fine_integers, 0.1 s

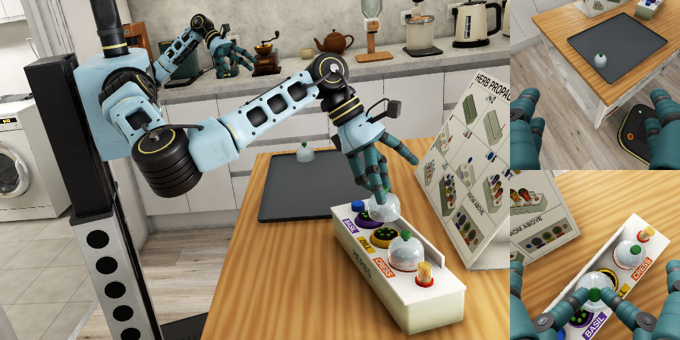R 498 -542 1036, 33 -39 -86, -77 -64 -1, 112, tips 19 -80 124, 19 79 125, -19 12 131, -19 -14 131. L 406 321 1140, 36 -66 -66, -86 -51 3, 112, tips 19 66 131, 19 -66 131, -19 -66 131, -19 66 131. Camera 160 -1163 1385, 15 91 -39, 96 -22 -15
49841,-54168,103598,25681,-11986,7105,11170,1862,-7980,12428,1857,7940,12463,-1857,1250,13059,-1857,-1352,13092,40559,32060,113954,22040,-12345,9666,11170,1857,6612,13103,1857,-6616,13100,-1857,-6616,13100,-1857,6615,13100

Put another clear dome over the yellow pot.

49122,-56128,102022,25357,-12463,7034,11170,1861,-7934,12404,1857,7928,12478,-1857,-683,12161,-1857,539,12269,40573,32052,113951,22050,-12340,9667,11170,1857,6612,13103,1857,-6616,13100,-1857,-6616,13100,-1857,6616,13100
